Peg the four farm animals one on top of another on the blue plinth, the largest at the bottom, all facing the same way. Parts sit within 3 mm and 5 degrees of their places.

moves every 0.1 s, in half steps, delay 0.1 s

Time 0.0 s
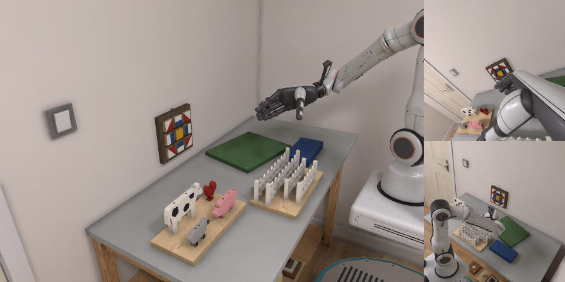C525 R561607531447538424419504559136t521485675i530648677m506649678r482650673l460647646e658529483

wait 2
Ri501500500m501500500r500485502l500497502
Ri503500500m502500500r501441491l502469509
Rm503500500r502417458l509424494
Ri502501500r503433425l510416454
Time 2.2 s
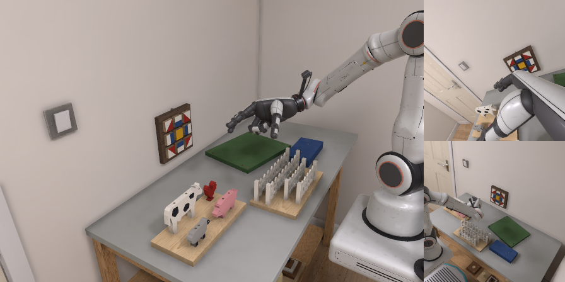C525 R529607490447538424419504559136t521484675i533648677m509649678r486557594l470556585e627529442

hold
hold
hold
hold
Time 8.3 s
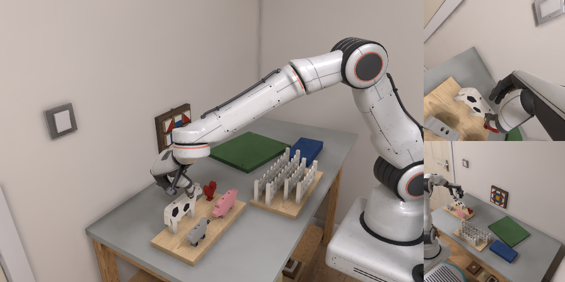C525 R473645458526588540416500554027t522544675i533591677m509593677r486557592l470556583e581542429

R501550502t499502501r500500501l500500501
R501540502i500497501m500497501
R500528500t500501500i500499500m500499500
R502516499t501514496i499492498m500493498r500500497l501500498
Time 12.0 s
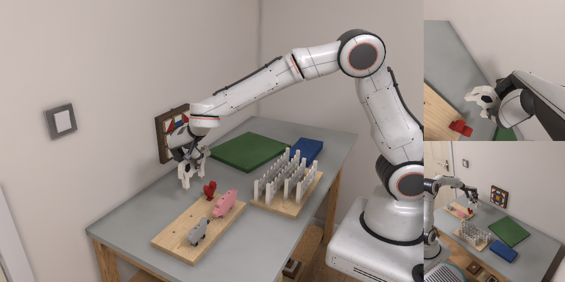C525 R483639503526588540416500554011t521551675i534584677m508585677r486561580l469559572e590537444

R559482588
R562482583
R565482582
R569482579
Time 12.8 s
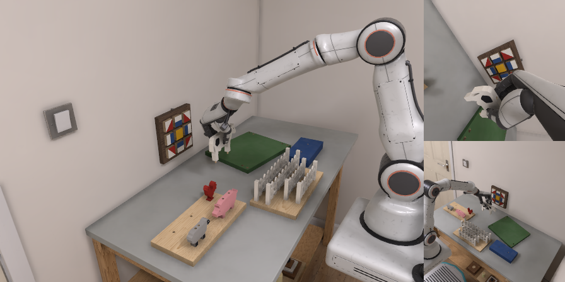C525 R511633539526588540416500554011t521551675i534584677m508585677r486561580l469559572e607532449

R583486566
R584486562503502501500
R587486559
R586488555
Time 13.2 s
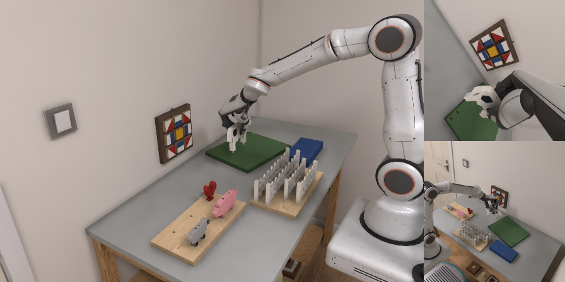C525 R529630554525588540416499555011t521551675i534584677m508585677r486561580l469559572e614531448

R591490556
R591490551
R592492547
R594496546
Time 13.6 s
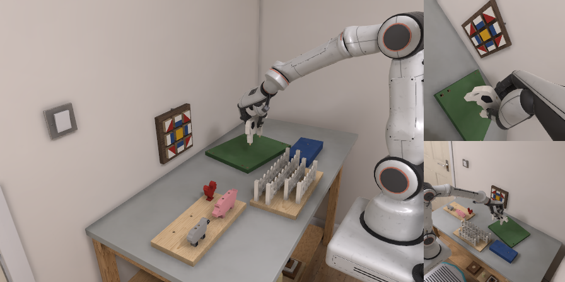C525 R552628567525588541416498555011t521551675i534584677m508585677r486561580l469559572e619530448

R593496544500500500500
R597500541
R600504538
R598508532
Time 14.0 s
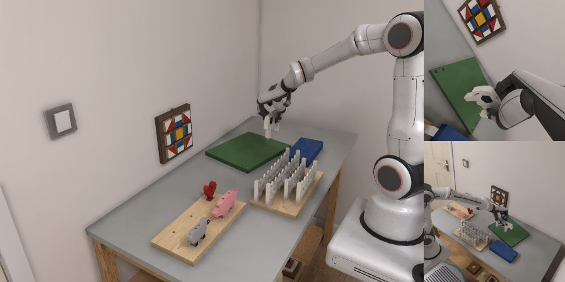C525 R573629577524588540416498555011t521551675i534584677m508585677r486561580l469559572e623530448

R598514526
R599524522
R592534513502500499500
R586542507
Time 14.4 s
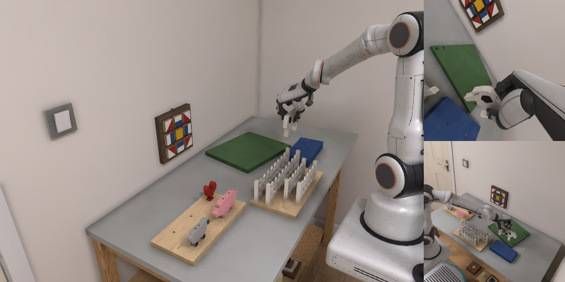C525 R594634582524588541416498555011t521551675i534584677m508585677r486561580l469559572e625530450

R567544500
R547540496502502499500
R525530494
R511518495
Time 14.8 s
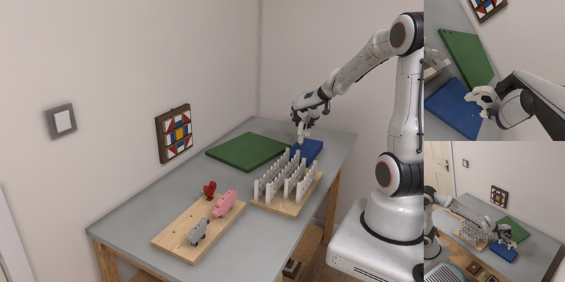C525 R605642582524588541417497556011t521551675i534584677m508585677r486561580l469559572e626530453

R503508497
hold
R499500498t504533486i496480492m500483492
hold
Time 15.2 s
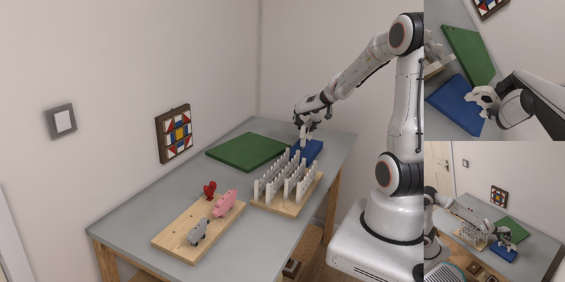C525 R606644582524588541417497556011t521551675i534584677m508585677r486561580l469559572e626531453

hold
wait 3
R497498499
R497498497
hold
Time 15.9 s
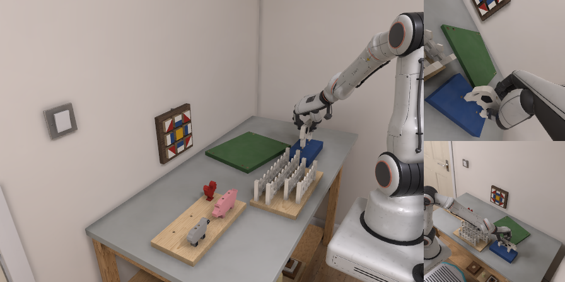C525 R605644581525588541417497556011t522551675i533584677m509584677r486561580l469559572e626531453

hold
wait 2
R499502498
R499504498
R497506499
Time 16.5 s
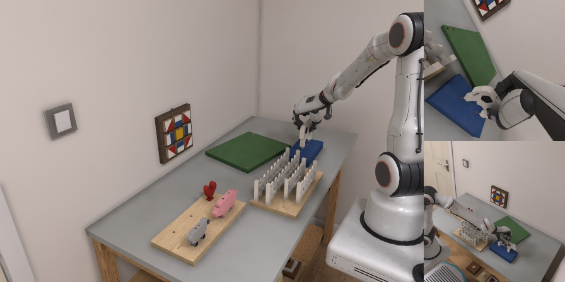C525 R605644581525588541417497556011t522551675i533584677m509584677r486561580l469559572e626531454

R495508497
R497510497
R497508499502498499500
R497508499
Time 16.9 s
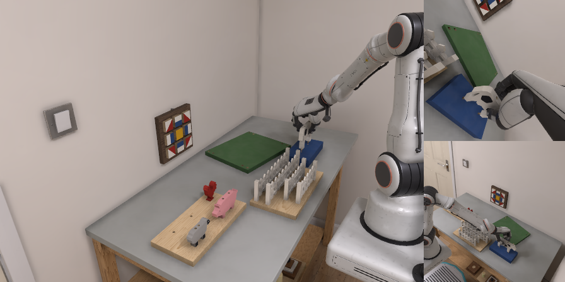C525 R604647581525588542417497555011t522551675i533584677m509584677r486561580l469559572e626531455

R499508498
R499508498
R499508498
R499510498
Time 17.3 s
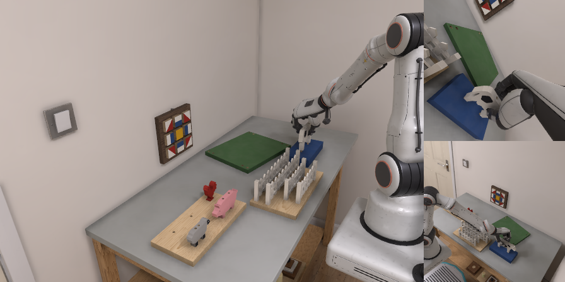C525 R604649581525588542417497555011t521551675i533584677m509584676r486561580l469559572e626531456

R500508500
R499508498
R499506498
R499504498
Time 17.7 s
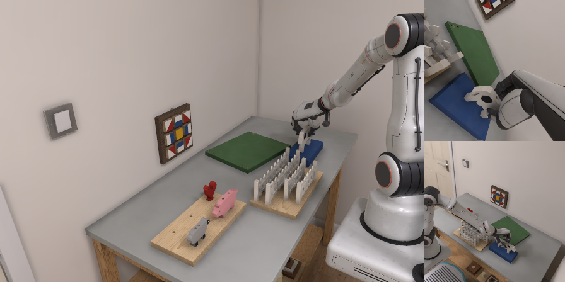C525 R604651581525587542416497555011t521551675i533584677m509584677r486561580l469559572e626531457

R499504498
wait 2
Rt502517494i498490496m499491496
R499502498t501500500i500499500m500499500
Rt500499500i500501500m500501500
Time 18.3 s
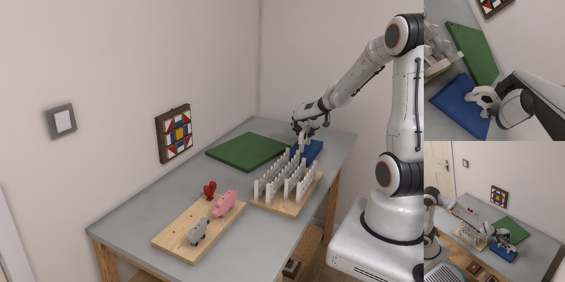C525 R604651581524587542417497555013t521550675i533584677m509585677r486561580l469559572e626532457

Rt500499500i500502500m500502500
Rt500499500i500502500m500502500
Rt500498500i500503500m500503500
Rt500490500i500509500m500509500r500497504l501498503
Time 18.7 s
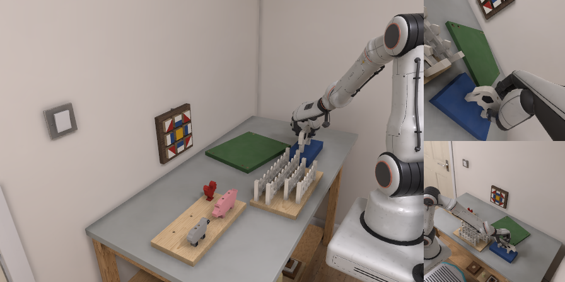C525 R604651581524588542416497555020t521547675i533588677m509589677r486561580l469559573e626532457

Rt501488501i501510501m500509501r500498504l501496505
Rm500507501r500497509l501498507
Rt500496501r500499506l500499505
R501496497i500501500
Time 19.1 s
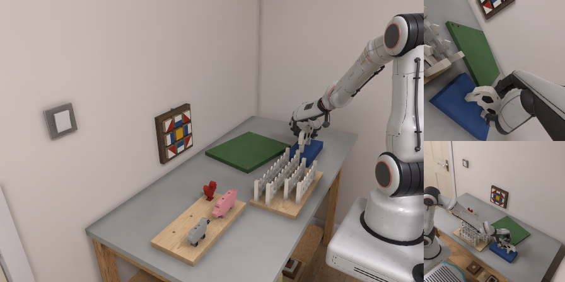C525 R604651581524588542416497555040t521536677i534597678m509597678r486558589l469556580e626532457

R501490497r500500503l501500502
R501482497l501500502
R500468500r500500503l501500502
R500456500499502503500r500500503l500500503
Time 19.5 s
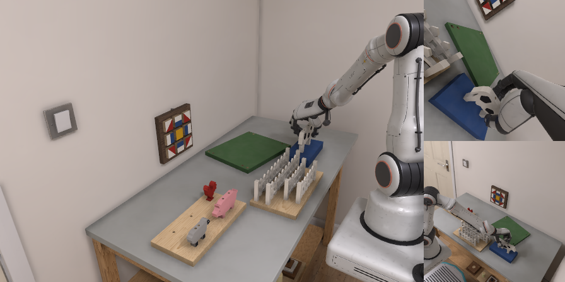C525 R604646581524587542417497555040t521536677i534597678m509597678r486558592l470556583e626531455

R500452500495502506500
R502458499491502511500r500499501
R505466503486504517500
R505478503481506520500
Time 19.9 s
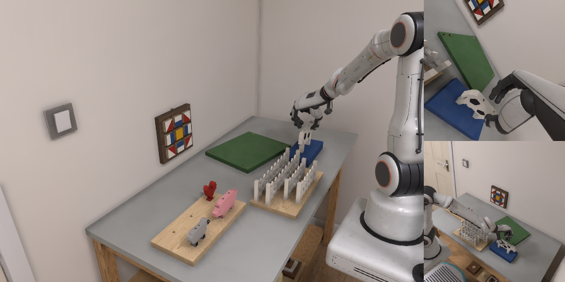C525 R604638581516593534418493557040t521536677i534597678m509597678r486557593l469556584e627530452

R505488503476508524500
R506492505474508525500
R506492505472510523500
R503492503474510523500
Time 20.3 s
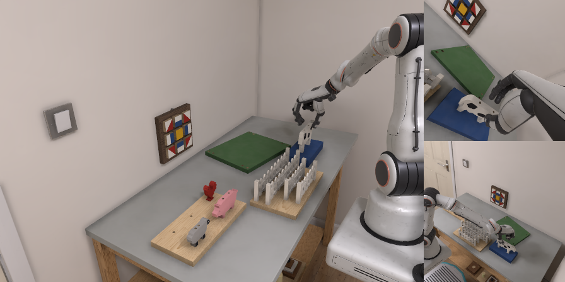C525 R604637581500599514424491565040t521536677i534597678m509597678r486557593l469556584e629532459

R501490504471510522500
R501492502470510518500
R501492502469512516500
R500490500469512516500
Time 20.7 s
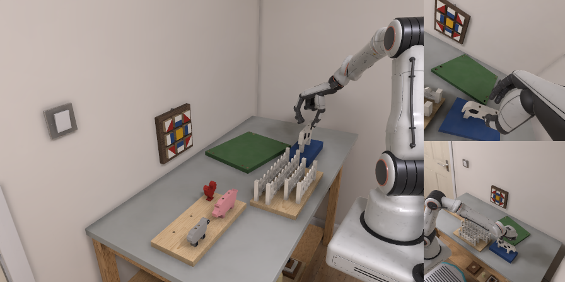C525 R604635580488599494430496571040t521536677i534597678m509597678r486557593l469556585e631535468

R500490500469512514500
R497490499468512512500
R495490497466514511500
R492490496467514508500
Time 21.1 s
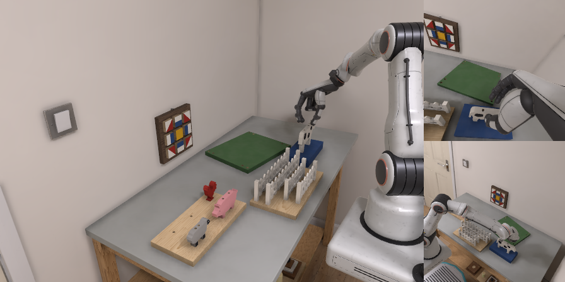C525 R603633579477593472437508578040t521536677i534597678m509597678r486557593l469556585e632539477

R492490494466514506500
R491490492466514504500
R489490491467514502500
R486490488466514500500
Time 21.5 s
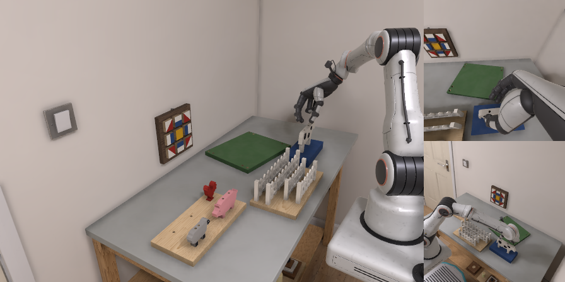C525 R600630576469581450447529580040t521536677i534597678m509597678r486557593l469556585e633543484

R485490484466514498500
R485492484468514497500
R483490480467516496500
R480492477467516494500
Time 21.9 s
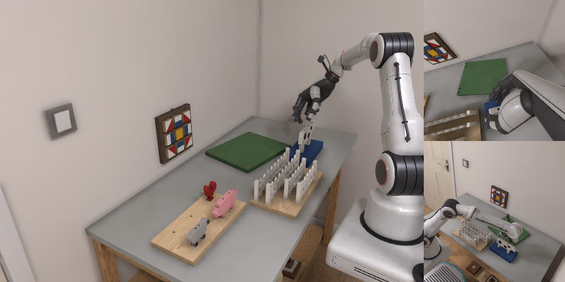C525 R596628573464568436456548576040t521536677i534597678m509597678r486557593l469556585e632546488

R478492476469516493500
R475492472470516491500
R473492468469516489500
R470492465469516487500
